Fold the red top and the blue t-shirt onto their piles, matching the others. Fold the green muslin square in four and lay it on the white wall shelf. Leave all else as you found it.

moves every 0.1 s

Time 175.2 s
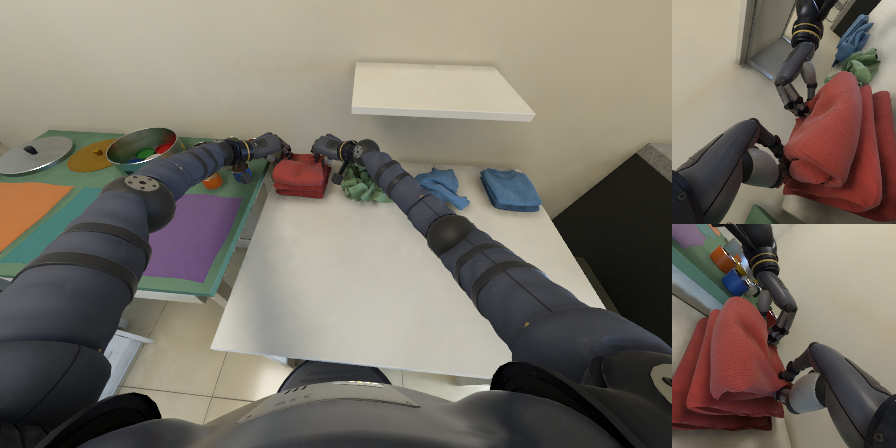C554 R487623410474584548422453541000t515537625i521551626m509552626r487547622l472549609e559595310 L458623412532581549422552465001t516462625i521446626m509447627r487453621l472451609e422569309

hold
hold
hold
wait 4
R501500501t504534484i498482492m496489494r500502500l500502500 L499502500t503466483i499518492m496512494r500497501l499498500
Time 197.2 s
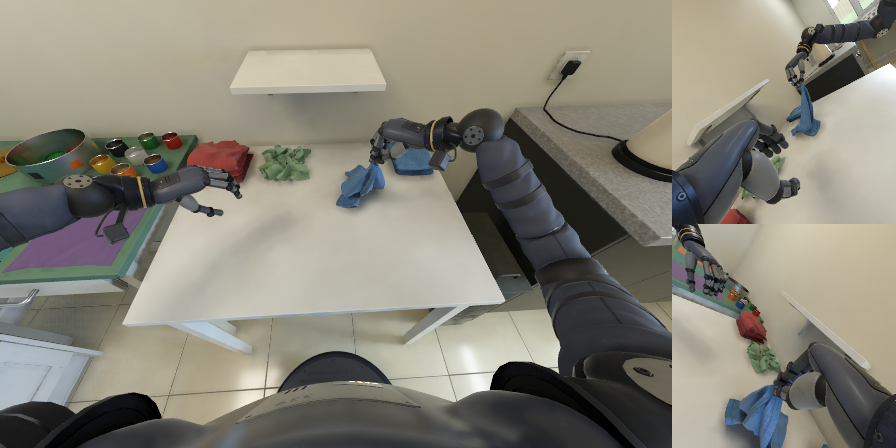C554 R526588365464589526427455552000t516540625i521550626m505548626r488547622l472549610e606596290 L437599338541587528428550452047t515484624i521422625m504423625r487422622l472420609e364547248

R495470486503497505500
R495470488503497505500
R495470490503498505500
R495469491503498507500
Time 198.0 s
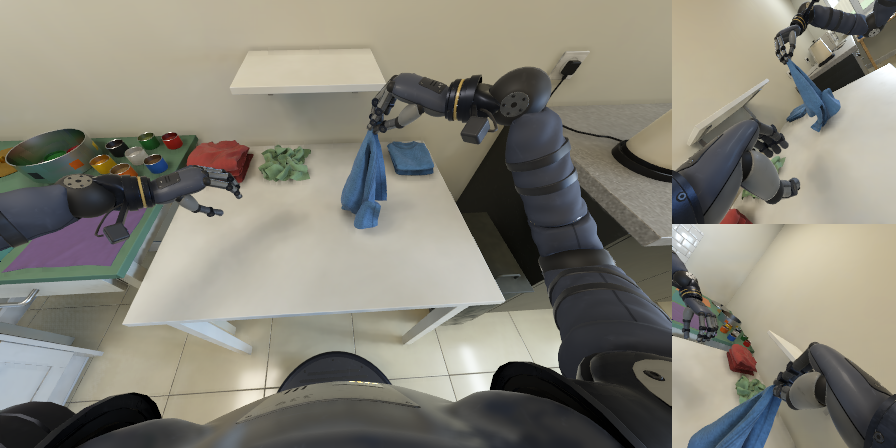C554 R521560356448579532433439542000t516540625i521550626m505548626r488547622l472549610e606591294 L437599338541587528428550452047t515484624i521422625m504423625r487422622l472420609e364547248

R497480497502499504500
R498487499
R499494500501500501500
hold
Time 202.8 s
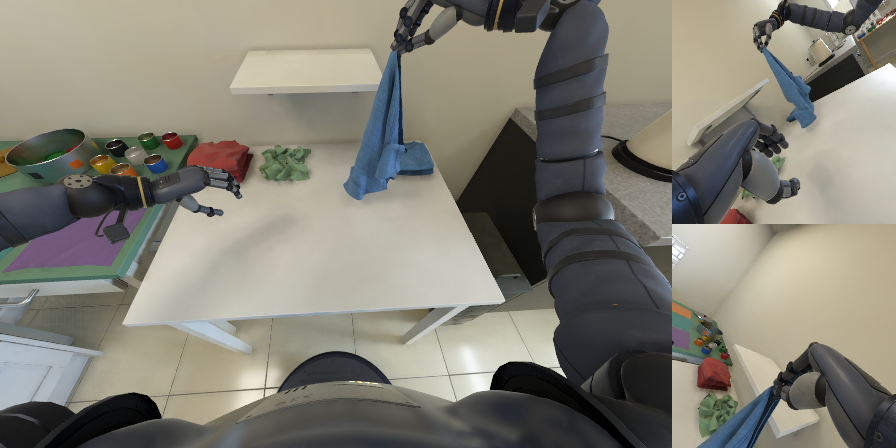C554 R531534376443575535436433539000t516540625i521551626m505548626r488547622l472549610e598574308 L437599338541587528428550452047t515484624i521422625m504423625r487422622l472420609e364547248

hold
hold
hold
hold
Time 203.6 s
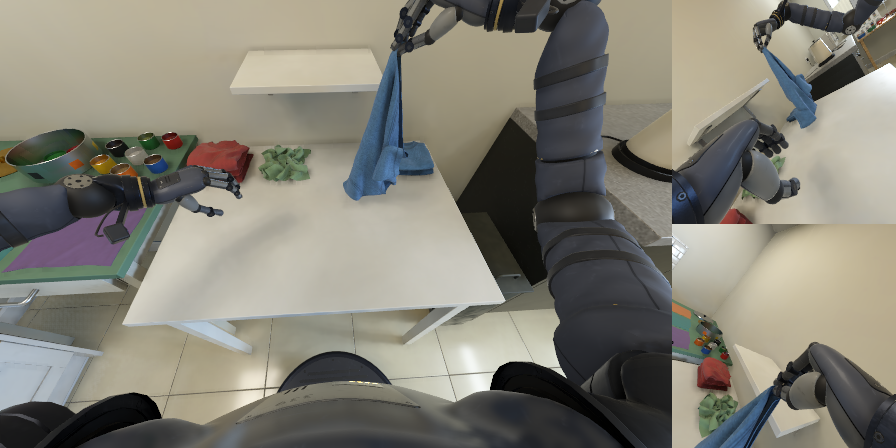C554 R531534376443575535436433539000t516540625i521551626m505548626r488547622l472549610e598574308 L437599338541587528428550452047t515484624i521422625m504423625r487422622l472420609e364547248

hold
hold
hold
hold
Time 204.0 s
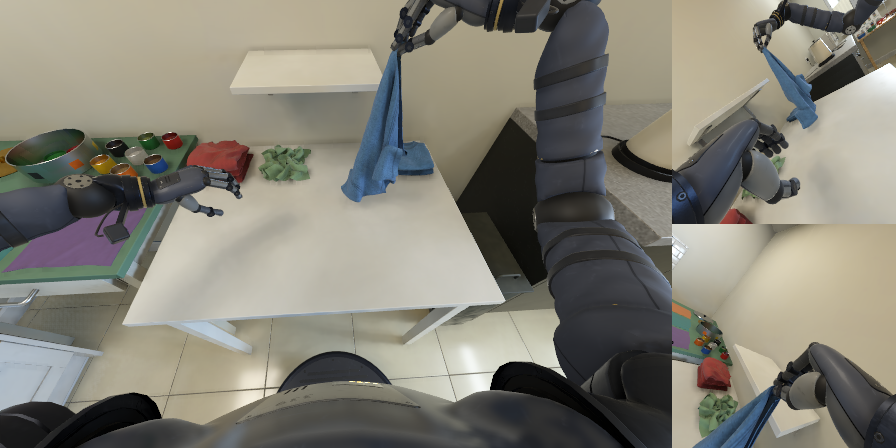C554 R531534376443575535436433539000t516540625i521551626m505548626r488547622l472549610e598574308 L437599338541587528428550452047t515484624i521422625m504423625r487422622l472420609e364547248

hold
hold
hold
hold
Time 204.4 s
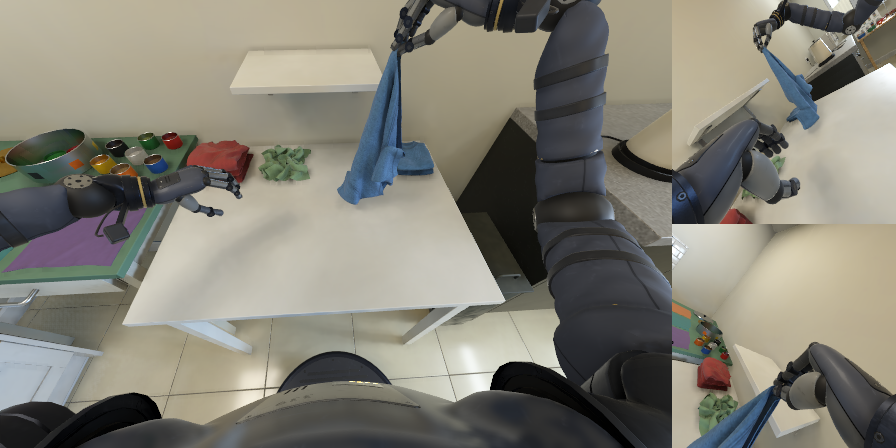C554 R531534376443575535436433539000t516540625i521551626m505548626r488547622l472549610e598574308 L437599338541587528428550452047t515484624i521422625m504423625r487422622l472420609e364547248

hold
hold
hold
hold
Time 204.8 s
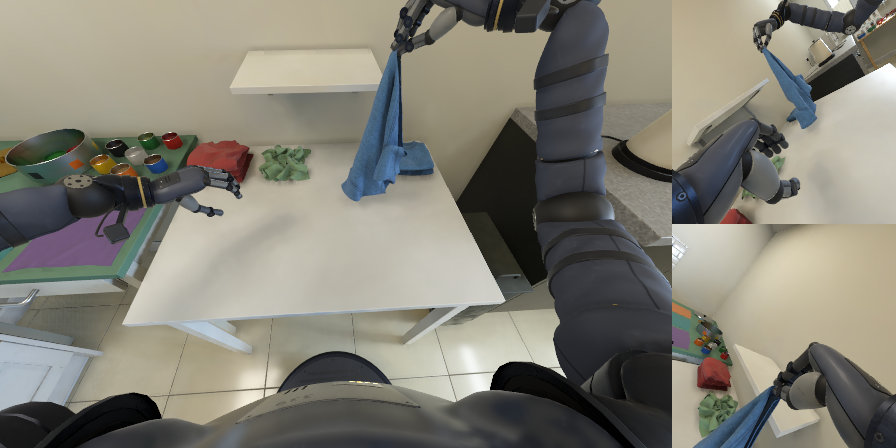C554 R531534376443575535436433539000t516540625i521551626m505548626r488547622l472549610e598574308 L437599338541587528428550452047t515484624i521422625m504423625r487422622l472420609e364547248

hold
hold
hold
hold
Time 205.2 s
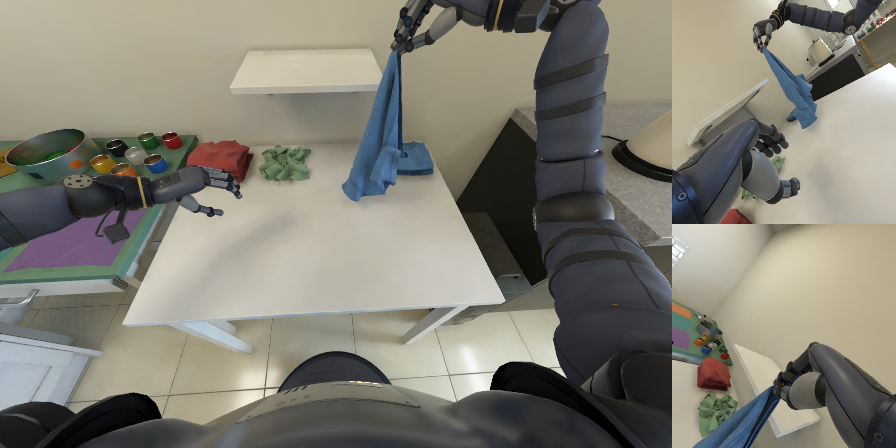C554 R531534376443575535436433539000t516540625i521551626m505548626r488547622l472549610e598574308 L437599338541587528428550452047t515484624i521422625m504423625r487422622l472420609e364547248

hold
hold
hold
hold
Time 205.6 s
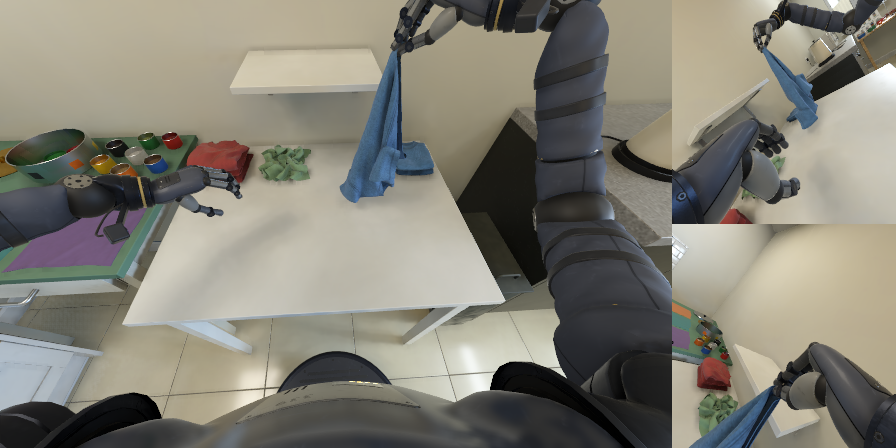C554 R531534376443575535436433539000t516540625i521551626m505548626r488547622l472549610e598574308 L437599338541587528428550452047t515484624i521422625m504423625r487422622l472420609e364547248

hold
hold
hold
hold
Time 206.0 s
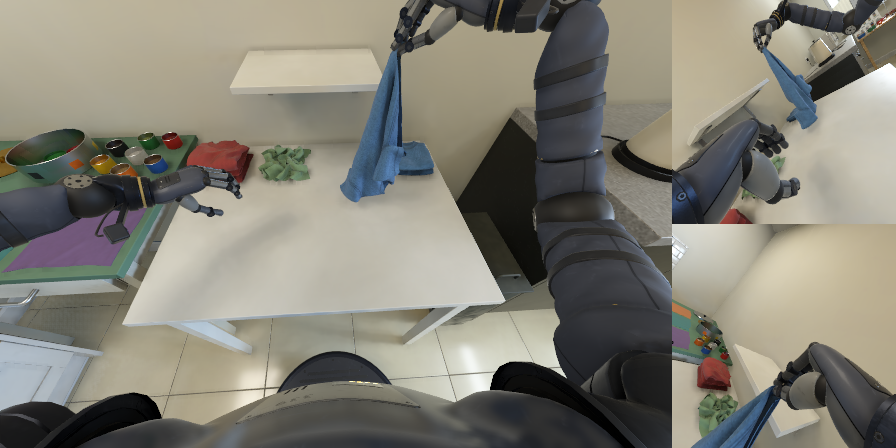C554 R531534376443575535436433539000t516540625i521551626m505548626r488547622l472549610e598574308 L437599338541587528428550452047t515484624i521422625m504423625r487422622l472420609e364547248

hold
hold
hold
hold
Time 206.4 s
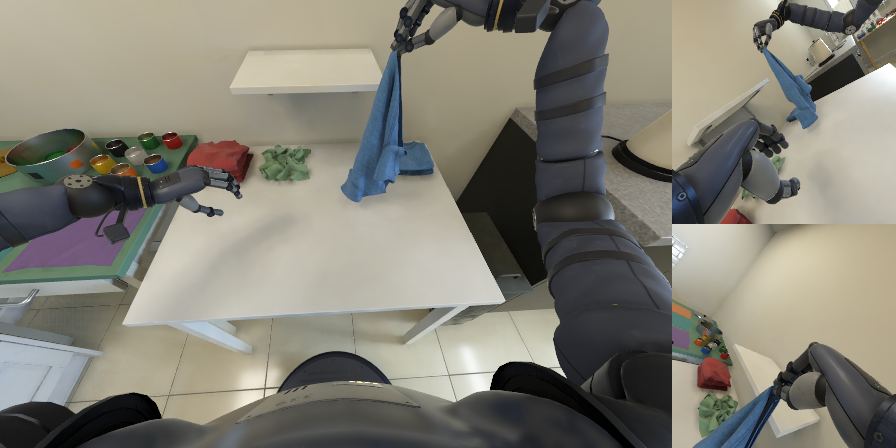C554 R531534376443575535436433539000t516540625i521551626m505548626r488547622l472549610e598574308 L437599338541587528428550452047t515484624i521422625m504423625r487422622l472420609e364547248

hold
hold
hold
hold
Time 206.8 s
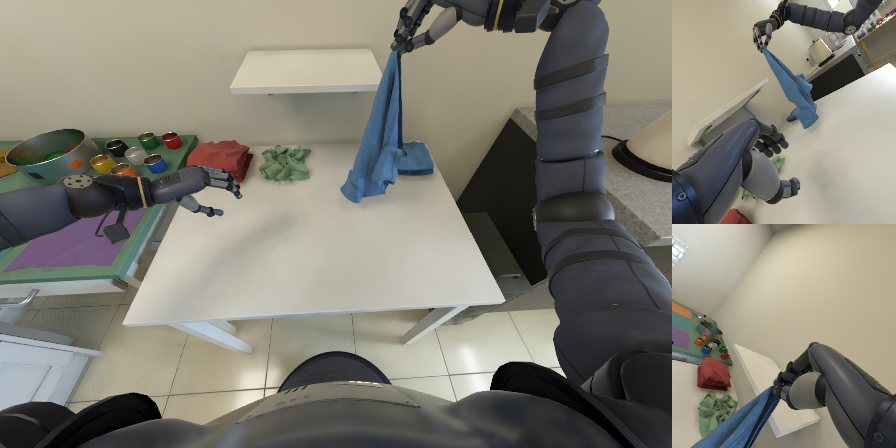C554 R531534376443575535436433539000t516540625i521551626m505548626r488547622l472549610e598574308 L437599338541587528428550452047t515484624i521422625m504423625r487422622l472420609e364547248

hold
hold
hold
R500500500500501500500 Lt500498500i500501500m500501500r500502500l500503500
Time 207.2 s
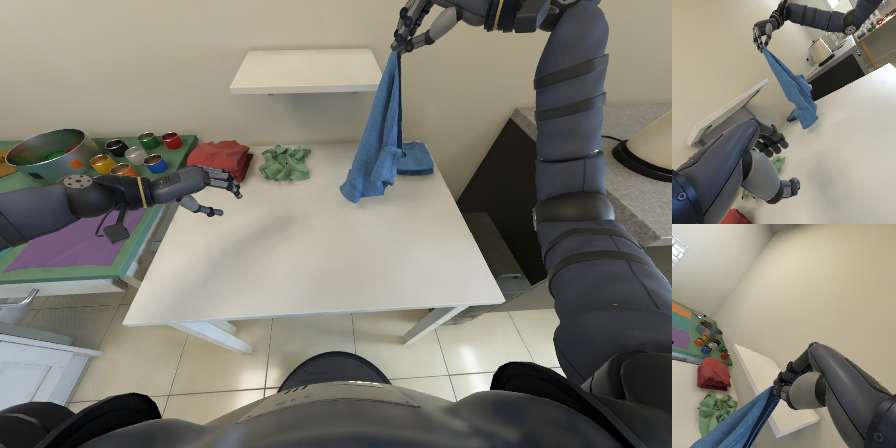C554 R531534376443575535436433539000t516540625i521551626m505548626r488547622l472549610e598574308 L437599338541587528428550452047t515484624i521422625m504423625r487422622l472420609e364547248

R500500501500503500500 L499500500t500495500i500505500m500505500r500505500l500506500
R500500502500506500500 L498500499t500495500r500505500l500506500
R500500503500508500500 L496500499t500495500i500505500m500505500r500505500l500505500
R499499502500508500500 L496500499t501500500i501500500m501500500r500504500
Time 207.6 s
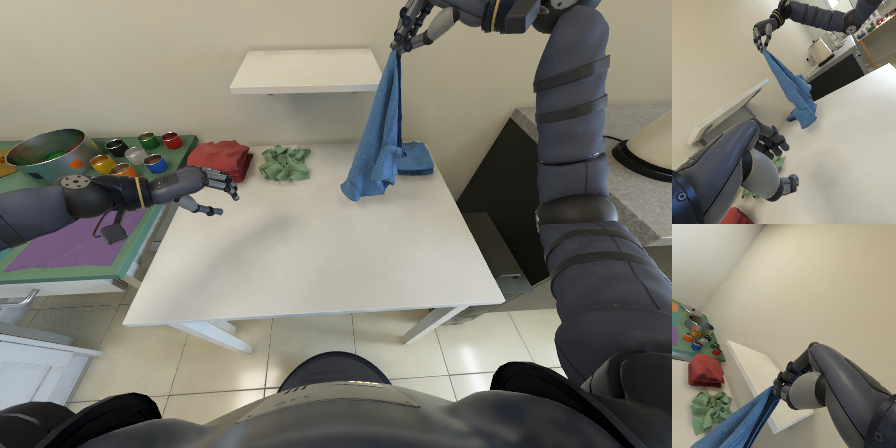C554 R531534378447575540440434545000t516540625i521551626m505548626r488547622l472549610e599574307 L436599338541587528428550452036t515479624i521428625m504428625r487428622l472427609e364547247

R499499501500509500500 L496499499t501492499i500504500m501502500
R499499501499510500500 L495500498t500498500i500503500m500502500
R499500501499510499500 L495500498t500492499i500505500
R499499501500509499500 L495500497t499501500i500501500
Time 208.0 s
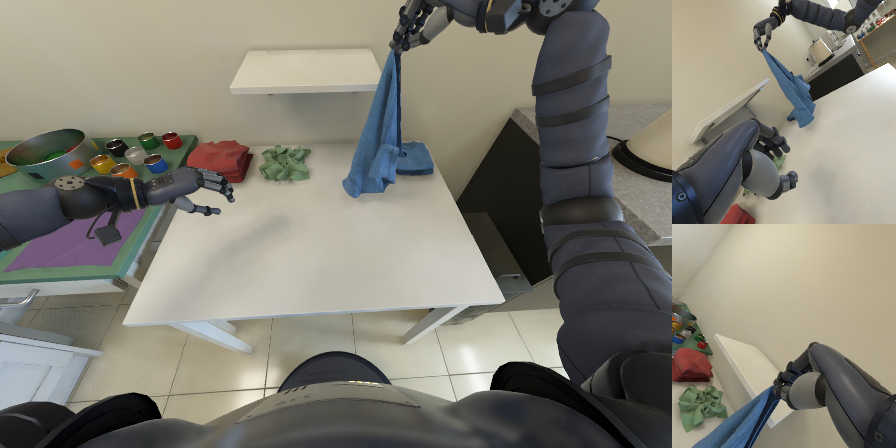C554 R530534379453576546446434553000t516540625i521551626m505548626r488547622l472549610e600574306 L434599337541587528428550452028t515473624i521431625m504430625r487430622l472428609e363547246

R499500500500509499500 L494499497
R499500500500510500500 L494500497
R500499500500510500500 L495500498i500499500
R500500500499510499500 L494500497
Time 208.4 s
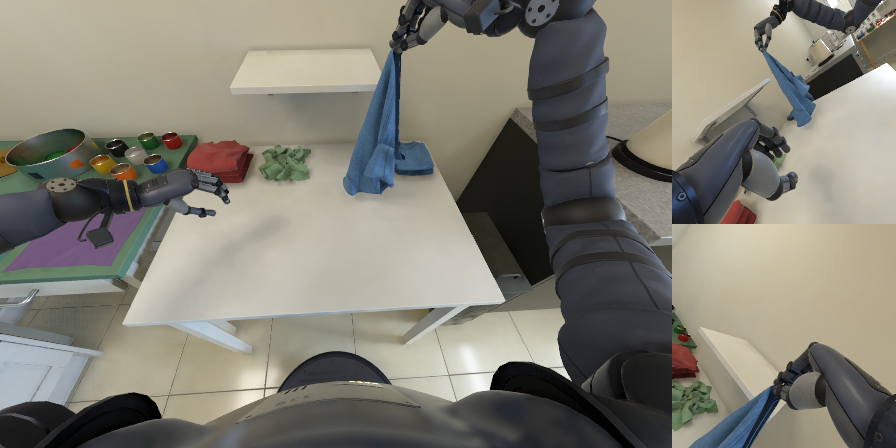C554 R531534379461576552454435561000t516540625i521551626m505548626r488547622l472549610e601574306 L432599336541587528428550452031t515476624i521430625m504430625r487430622l472428609e363548243

R499500499499509499500 L494500497
R498500498499507499500 L494500497
R498502498498504499500 L494500496499499501500
R497507496498502498500 L493500495498498502500e498505491
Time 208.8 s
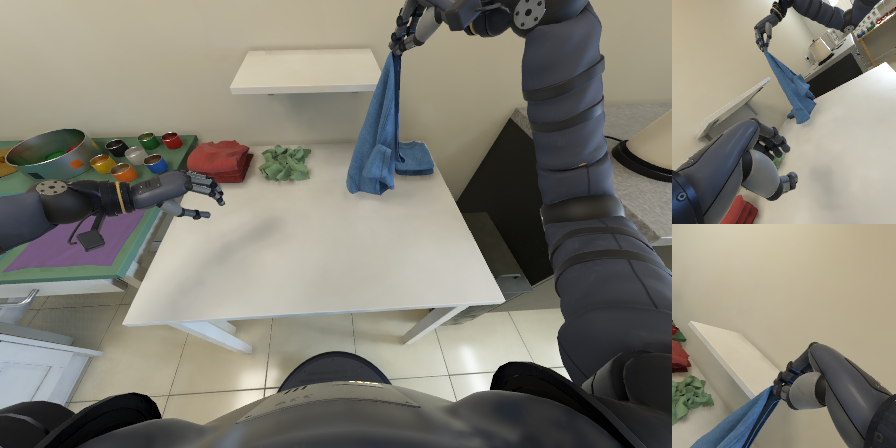C554 R530534379466577554459437566000t517540625i521551626m505548626r488547622l472549610e600573307 L429599334540587528428549451031t515476624i521430625m504430625r487430622l472428609e363549241

R495512494497501498500 L493501495498498503500e498505491
R493517491497500498500 L492503494498499503500e498504491
R492521488497500498500 L492503493498499503500
R490524486497500498500 L492504492498498503500
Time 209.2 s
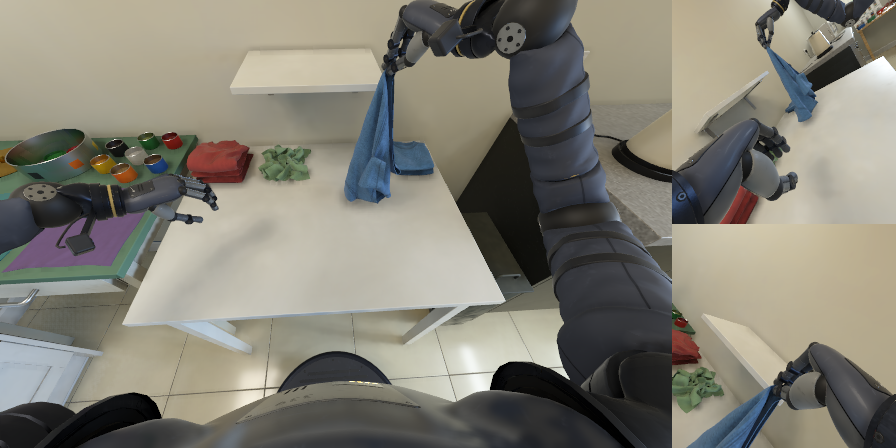C554 R527543374469581550457441569000t517540625i521551626m505548626r488547622l472549610e601575306 L425600331535590526427544447031t515476624i521430625m504430625r487430622l472428609e362551237

R489526485496500498500 L492503491498498503500
R488528484496500498500 L491504491498498503500
R487529484497500498500 L491504492498498503500
R487530484497500498500 L492504491497498503500
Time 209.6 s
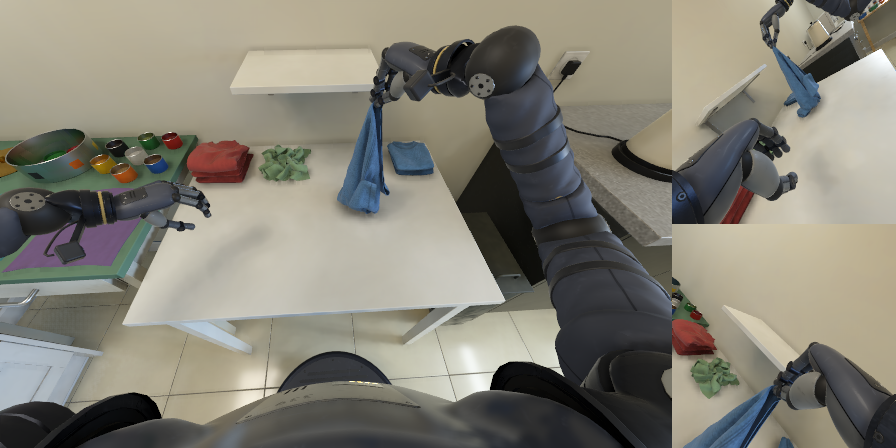C554 R522555367472584546456446571000t517541625i521551626m505548626r488547622l472549610e601581303 L421602328531592524427539444031t515476624i521430625m504430625r487430622l472428609e362553232

R487529484497500498500 L493504491497499503500
R487527484497499498500 L493504492498499503500
R487525484496499498500 L493503492498498502500
R488523485496500498500 L493503492498498502500
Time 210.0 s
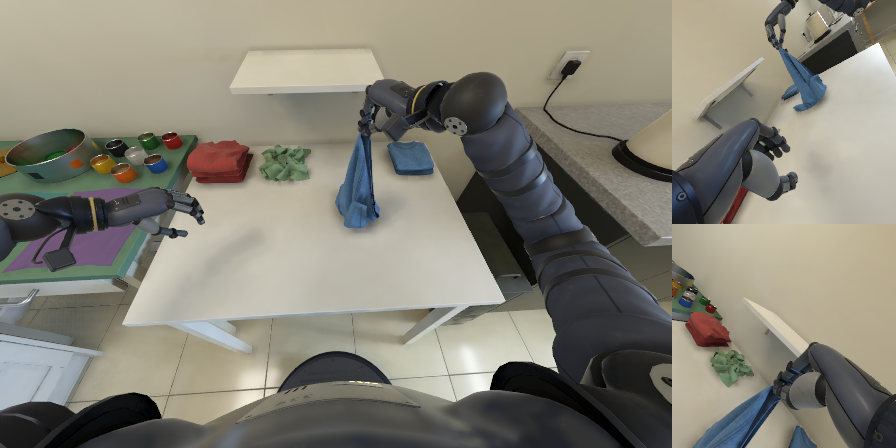C554 R516567360474587542454451574000t517541625i521551626m505548626r488547622l472549610e600587301 L418604324527594522427534441031t515476624i521430625m504430625r487430622l472428609e362554228

R488522486496500498500 L494503492498499503500
R487522486496499498500 L494503492498499503500
R486522485497499498500 L493503493498498502500
R486522485496500498500 L493503493498498502500
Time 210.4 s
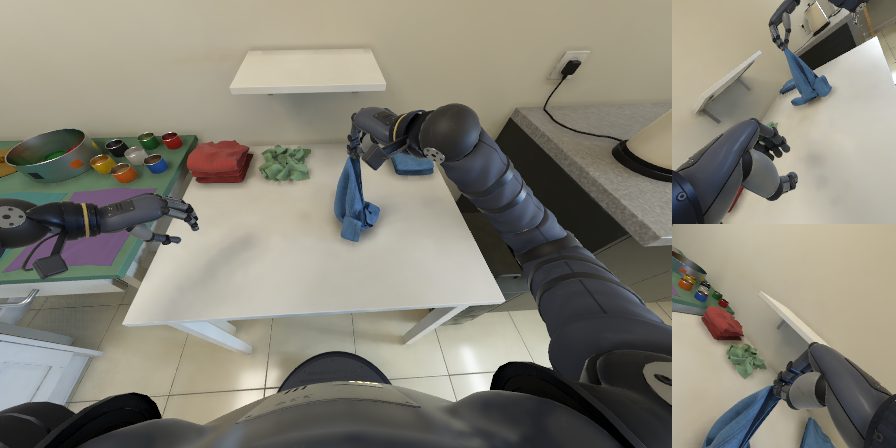C554 R511575355476589538452455575000t517541625i522551626m505548626r488547622l472549610e597591300 L415605321523595520427530438031t515476624i521430625m504430625r487430622l472428609e363556224

R486522485496500497500 L493503492498499502500
R486522485496499497500 L494503492498499502500
R486522485496499497500 L494503492498499502500
R485521484497499498500t504538479 L495503492498499502500
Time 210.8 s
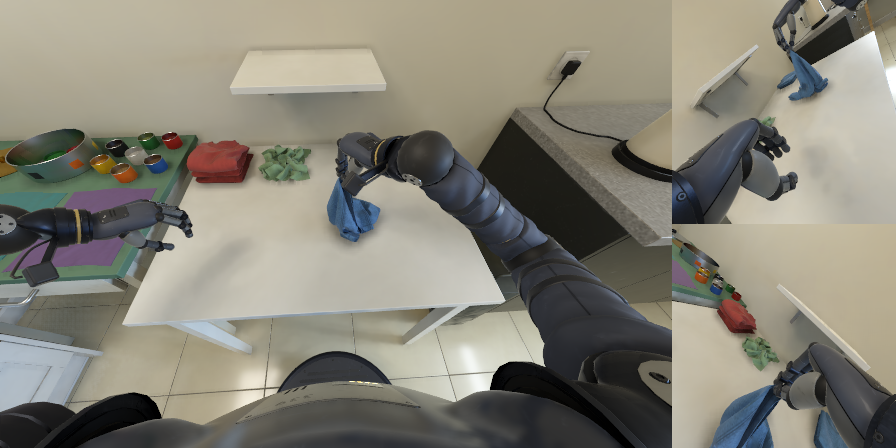C554 R505586347480593532450462578000t517541625i522551626m505548626r488547622l472549610e593595300 L412607317520597517428526436031t515476624i521430625m504430625r487430622l472428609e363557220

R484521484497499498500 L495502493498498502500
R485521485496500498500 L495502493498498502500
R485521485496500498500 L495503493498499502500
R485520485496499497500 L496503493498499503500
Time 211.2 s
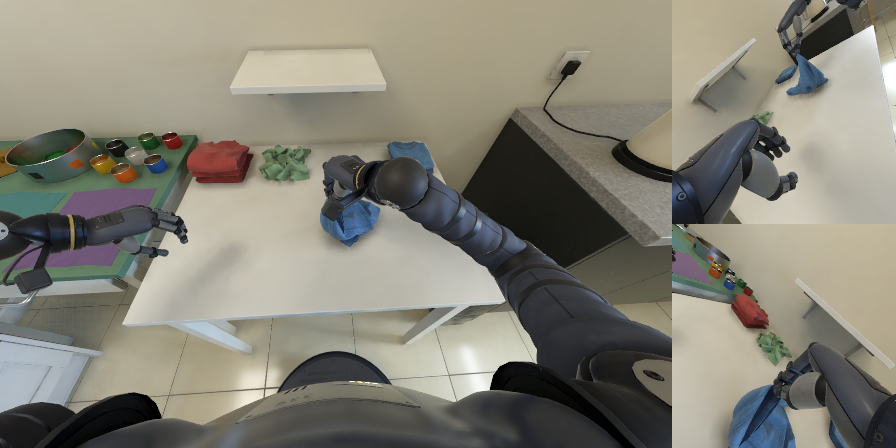C554 R498595340482595527448468579000t517541625i522552626m505548626r488547622l472549610e588600299 L410608314516598515428522434031t515476624i521430625m504430625r487430622l472428609e364558217

R486519485496499497500 L498502493498499503500
R486519486496500498500 L499502493498499502500
R486519486497500498500 L499502494498498502500
R486518486497499498500 L500501494
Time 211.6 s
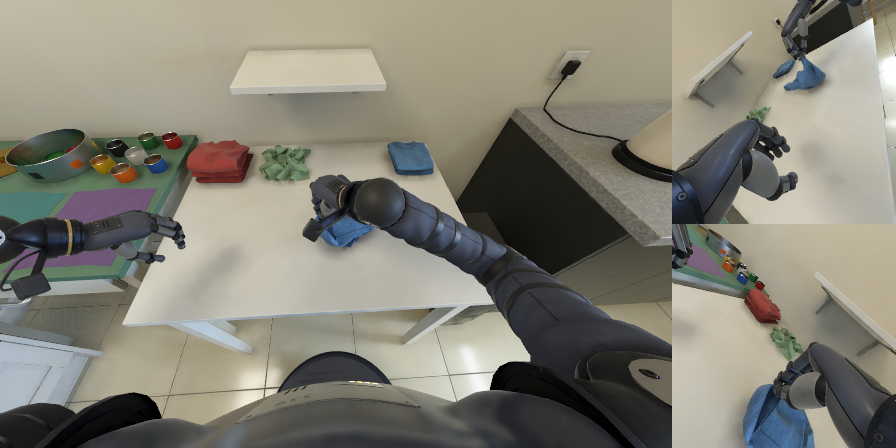C554 R492604334485596522446474580000t517541625i522552626m505548626r488547622l472549610e583604299 L409609311512598512429518432031t515476624i521430625m504430625r487430622l472428609e364558215

R487517487497499498500 L500501494499499501500
R487517487497499498500e491505499 L501502494499499501500
R487517487498498498500 L501502494499499501500
R487516488498498498500 L501501495499499501500
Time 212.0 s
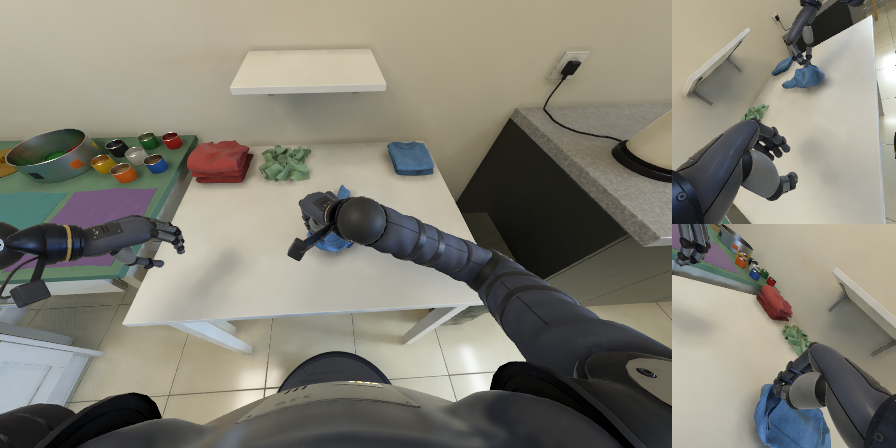C554 R486611328488598518444478580000t517541625i522552626m505548626r488547622l472549610e578607298 L409610308511599511430516430031t515476624i521430625m504430625r487430622l472428609e365559212

R487516487497499498500 L501501495499498501500
R487516488497499498500 L500502495
R487516487497499498500 L501501494499499501500
R487516488498499498500 L501501494499499501500
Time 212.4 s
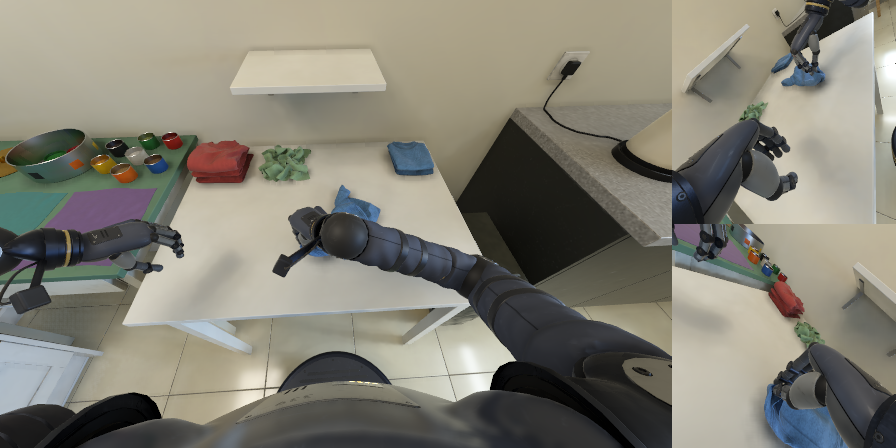C554 R481618323490599514442483580000t517541625i522552626m505548626r488547622l472549610e573610296 L410610306509599510431514429031t515476624i521430625m504430625r487430622l472428609e365559210

R487515488498498498500 L500501495499499501500e502505497
R488515488498498499500 L500501495499499501500
R488515488497499499500 L501501496499499501500
R488514488497499498500 L501501495499499501500
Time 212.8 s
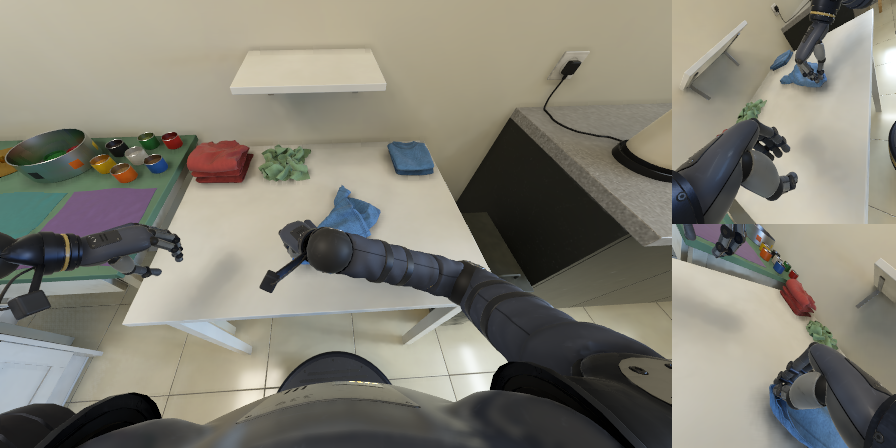C554 R475625317492599510440488579000t517541625i522552626m505548626r488547622l472549610e568613294 L410610304508599509432512427031t515476624i521430625m504430625r487430622l472428609e366560209

R488513489498499498500 L501501495499498501500
R487513489498499498500 L501501495
R488513489497499498500 L501501496499499500500
R493508494498499499500
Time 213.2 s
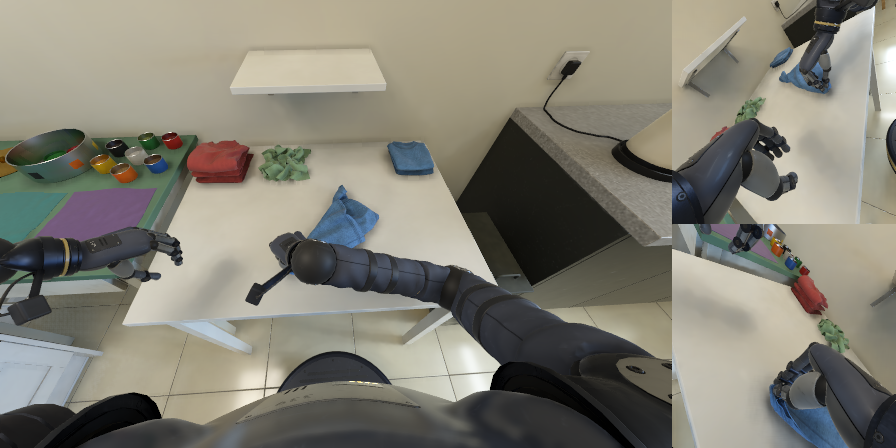C554 R471630313495600506439492579000t517541625i522552626m505548626r488547622l472549610e563615293 L410611302507599508434510426031t515476624i521430625m504430625r487430622l472428609e366560207

R498502498
hold
hold
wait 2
R500500501
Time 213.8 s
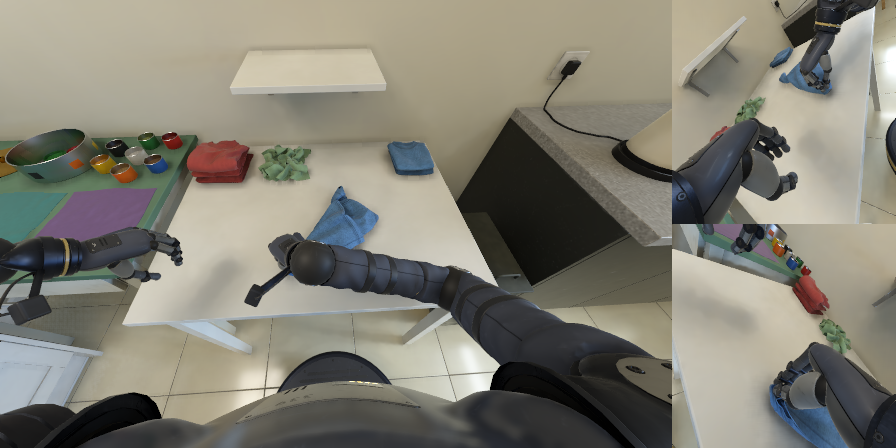C554 R470630313495600506438492578000t517541625i522552626m505548626r488547622l472549610e563615293 L410611302507599508434510426031t515476624i521430625m504430625r487430622l472428609e366560207

hold
hold
hold
R495504496499499499500 L500500498500499501500
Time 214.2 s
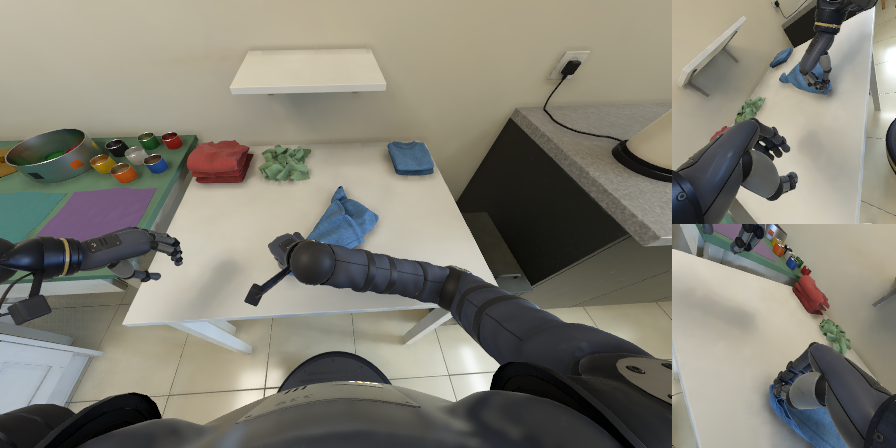C554 R470630313495600506438492578000t517541625i522552626m505548626r488547622l472549610e563615293 L410611302507599508434510426031t515476624i521430625m504430625r487430622l472428609e366560207

R491509493 L500500497499499501500
R492508492499499499500 L500500497
R495505495499500499500 L501500498
R498503497
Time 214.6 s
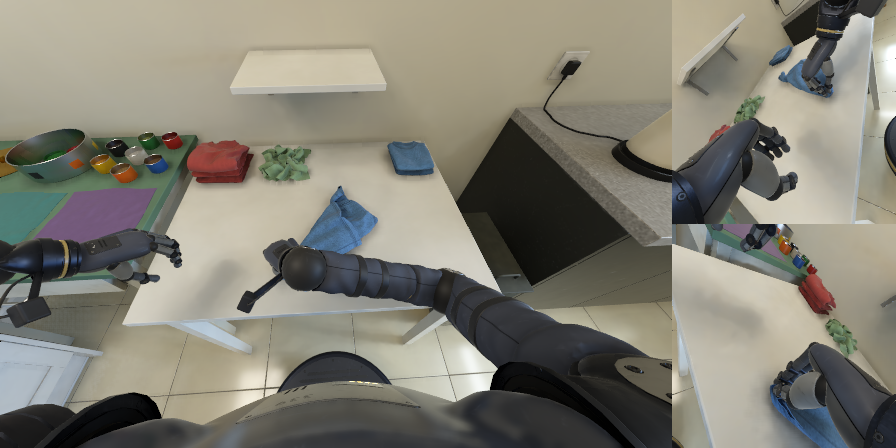C554 R467633310497600504438495578000t517541625i522552626m505548626r488547622l472549610e560616292 L410611301506600507434509425031t515476624i521430625m504430625r487430622l472428609e367560206

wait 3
Rt503536480i497476488m500489493r500501500
R500500500t501521490i498488495m499499497r499507501l499505500
Rt499497498i500508500m499513499r500513501l498517501
Rt498483500i499512499m499518500r499521500l499520501
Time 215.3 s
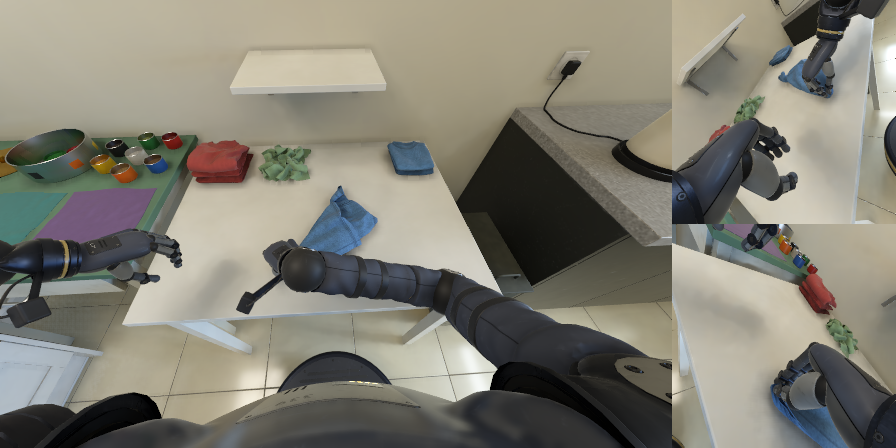C554 R467634310497600504438495578000t516542624i521554627m504551625r487553622l471555610e559616291 L410611301506600507434509425031t515476624i521430625m504430625r487430622l472428609e367560206

Rt499480500i500517499m500517500r500517499l501517500
R500500500i500515499m500513500l502508499
Rt500493500i500507500m500506500l501504499
Rt500499500m500502500
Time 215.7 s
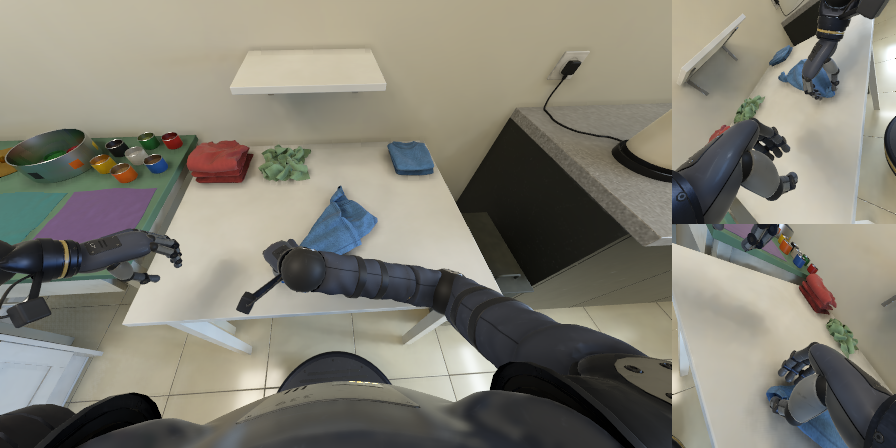C554 R467634310497600504438495578033t515523624i521571625m504570625r487570621l472571610e559616291 L410611301506600507434509425031t515476624i521430625m504430625r487430622l472428609e367560206

R500500500
R500501500
hold
R500501500
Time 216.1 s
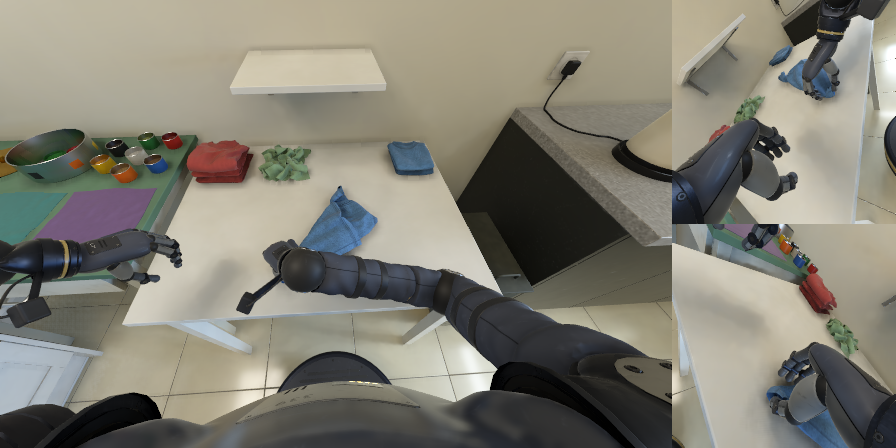C554 R467634310497600504438495578032t515523624i521570625m504570625r487570621l472572610e559617291 L410611301506600507434509425031t515476624i521430625m504430625r487430622l472428609e367560206

R500501500
R500501500
R501501500
R501501500
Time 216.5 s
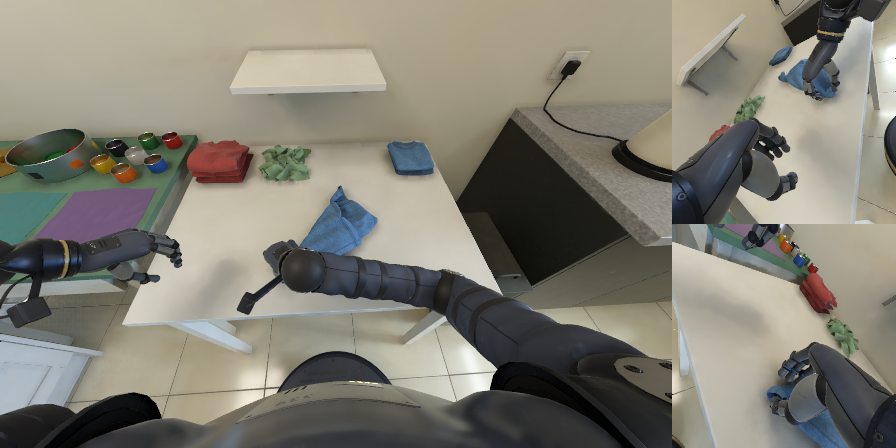C554 R467634310497600504438495578032t515523624i521570625m504570625r487570621l472572610e560617291 L410611301506600507434509425031t515476624i521430625m504430625r487430622l472428609e367560206

R500501500
R500501500
hold
hold
hold
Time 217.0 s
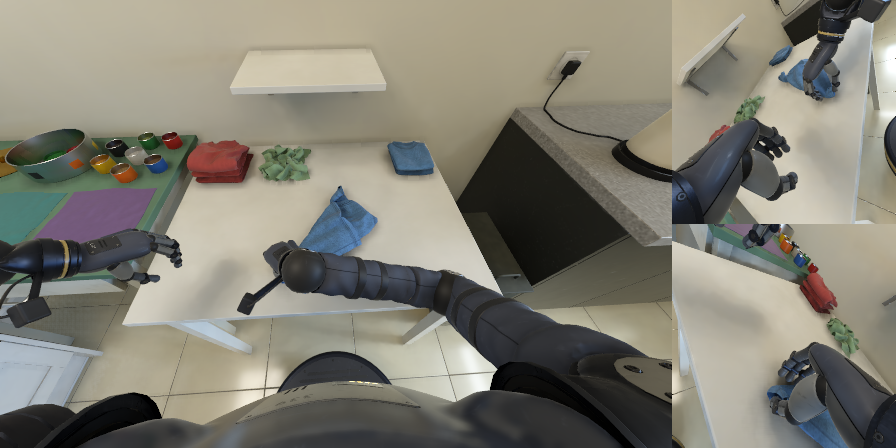C554 R467635310497600504438495578032t515523624i521570625m504570625r487570621l472572610e560617291 L410611301506600507434509425031t515476624i521430625m504430625r487430622l472428609e367560206

R500497500e501495502 L500497499e500498499
R500491500e501488502 L500490499e500491499
R500483500e501481501 L500482500e500483500
R501477500e500478501 L500476500e500478500
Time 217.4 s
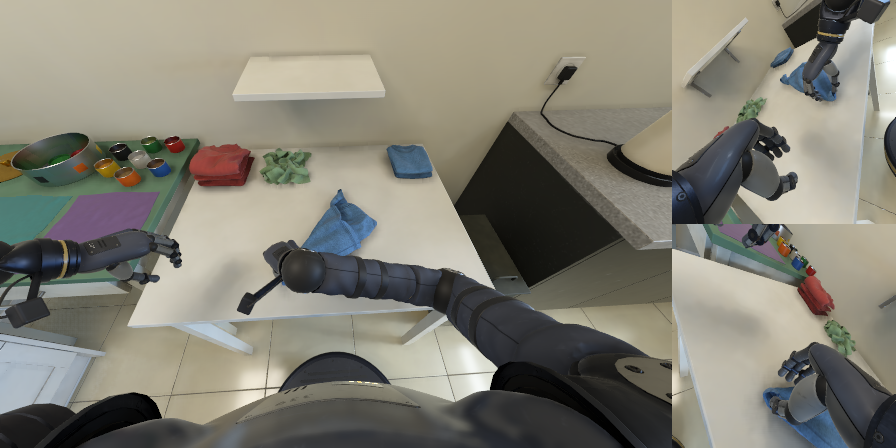C554 R467635310497600504438495578032t515523624i521570625m504570625r487570621l472572610e560617292 L410611301506600507434509425031t515476624i521430625m504430625r487430622l472428609e367562206

R501473500e499478502 L500474500e500478500
R500475500e499479501 L501476500e500480500
R499478500e499479500 L500478500e500479500
R500479500e500479500 L500479500e500479500
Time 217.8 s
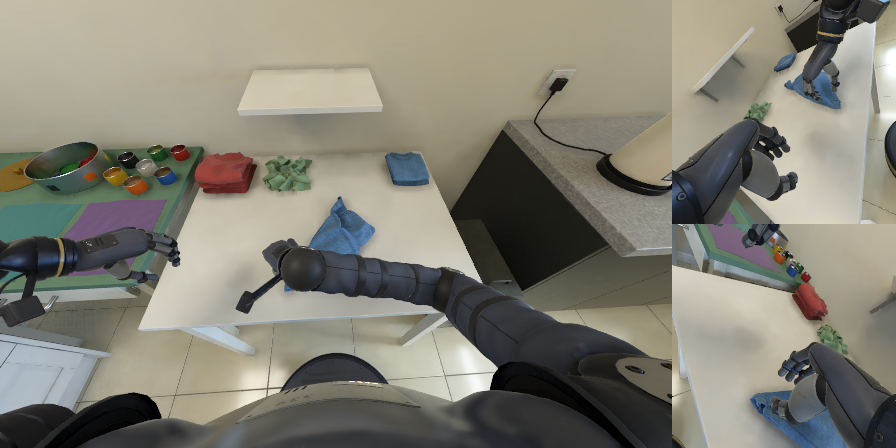C554 R467633310497600504438495578032t515523624i521570625m504570625r487570621l472572610e559617292 L410609301506600507434509425031t515476624i521430625m504430625r487430622l472428609e367562206

R500480500e501480500 L500480500e500479500
R500482500e501480499 L500482500e500480500
R500487500e503482498 L500487500e500480500
hold
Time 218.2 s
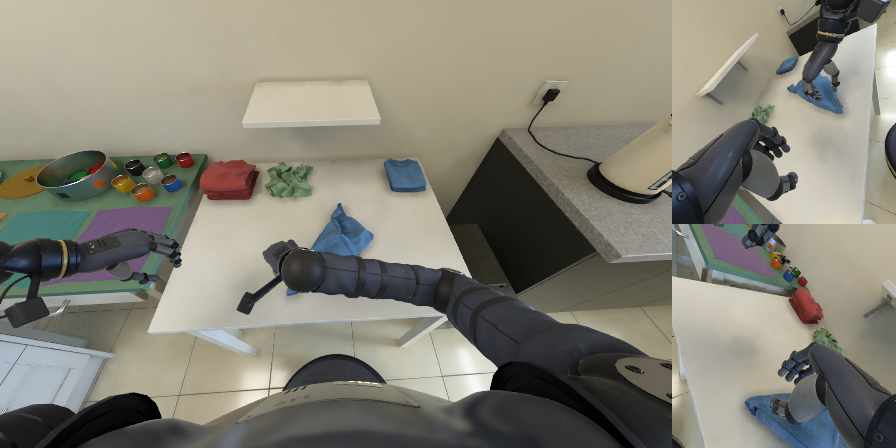C554 R467635310497600504438494578032t515523624i521570625m504570625r487570621l472572610e560617292 L410611301506600507434509425031t515476624i521430625m504430625r487430622l472428609e367561206

hold
hold
hold
hold
hold
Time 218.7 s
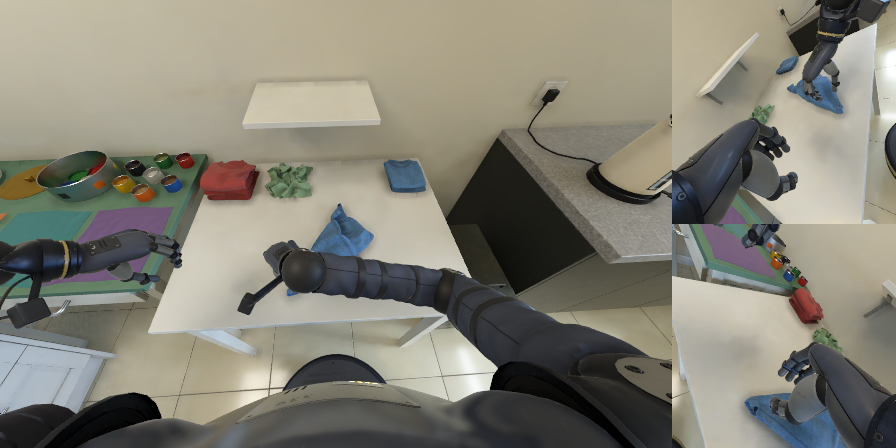C554 R467635310497600504438495578032t515523624i521570625m504570625r487570621l472572610e560616292 L410611301506600507434509425031t515476624i521430625m504430625r487430622l472428609e367561206

Le499492501
Le498485502
Le498484503
Le498485503
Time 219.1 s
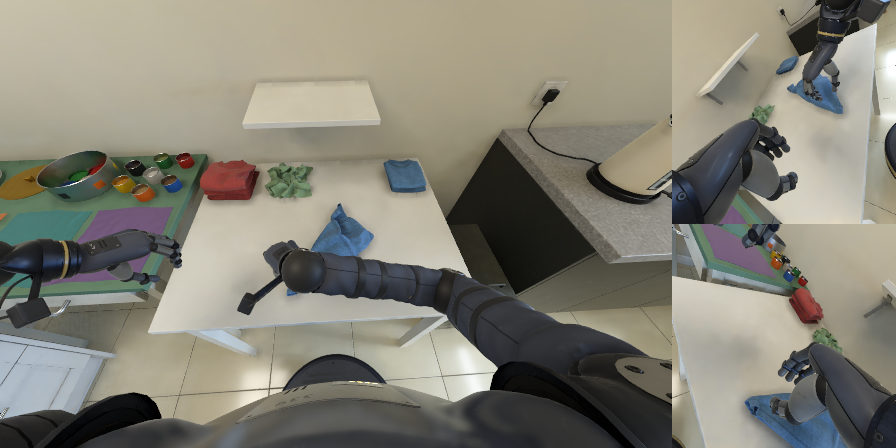C554 R467635310497600504438495578032t515523624i521570625m504570625r487570621l472572610e560616292 L410611301506600507434509425031t515476624i521430625m504430625r487430622l472428609e366556206

Le498484503
Re501498499 Le499484503
Le500485502
Le500486504
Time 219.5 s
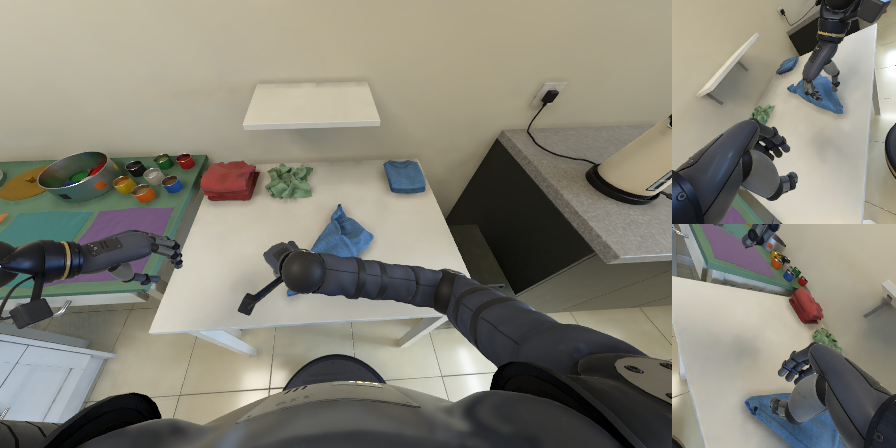C554 R467636310497600504438495578032t515523624i521570625m504570625r487570621l472572610e560616292 L410612301506600507434509425031t515476624i521430625m504430625r487430622l472428609e366550208

Le500485504
Le500485503
Le500486502
Le500486503
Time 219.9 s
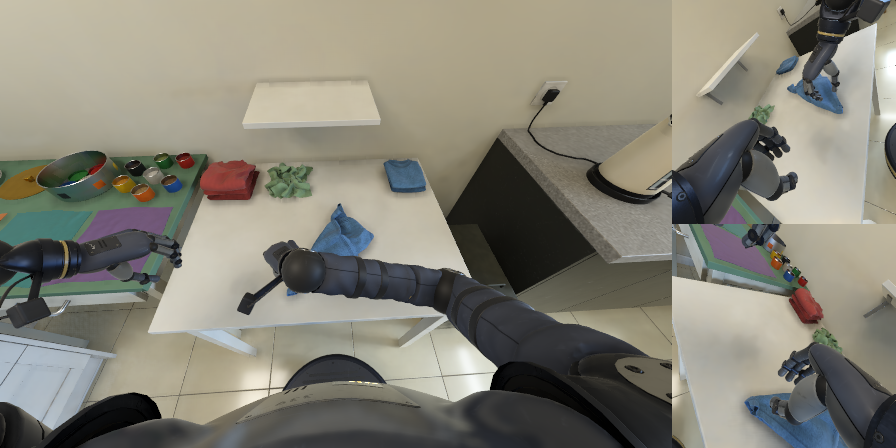C554 R467635310497600504438495578032t515523624i521570625m504570625r487570621l472572610e560616292 L410611301506600507434509425031t515476624i521430625m504430625r487430622l472428609e366543209

Le501485505
Le501485505
Le501485504
Le502484507
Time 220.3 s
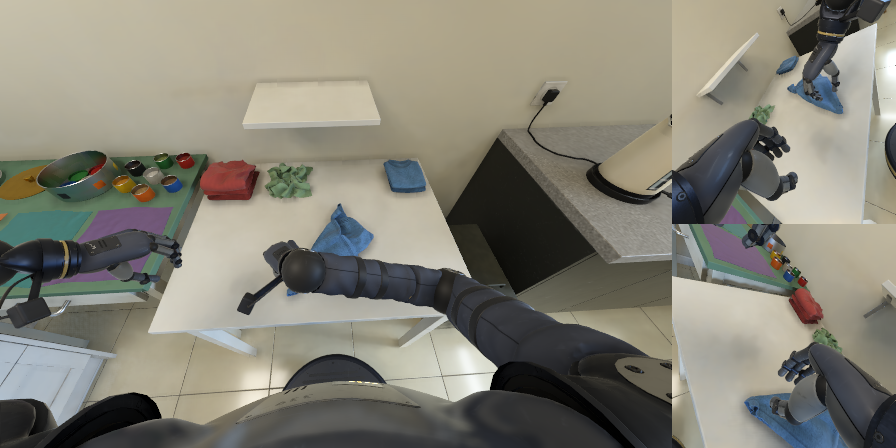C554 R467635310497600504438495578032t515523624i521570625m504570625r487570621l472572610e560616292 L410611301506600507434509425031t515476624i521430625m504430625r487430622l472428609e366537211

Le502484506
Le502484506
Le503482508
Le503483508
